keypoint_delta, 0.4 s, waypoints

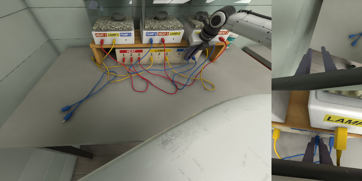R 334 353 562, -2 92 39, 100 0 5, 13. L -495 199 60, -17 93 34, 89 0 45, 30. Base. Head -27 51. Camera 415, 0 78 63, 100 0 0

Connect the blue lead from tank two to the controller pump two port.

R500507516512495510486495509 L500500502500501500500501500 B500500500
